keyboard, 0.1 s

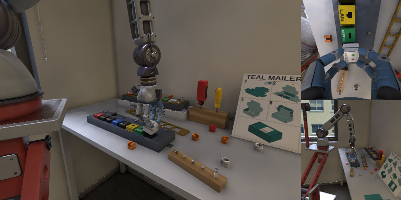R 1 230 540, 5 100 3, 60 -6 80, 33, tips 19 -23 145, 18 26 146, -18 22 145, -18 -21 145. Camera 324, 0 25 97, 100 1 0

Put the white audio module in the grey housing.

> d5 r1 w7 x15
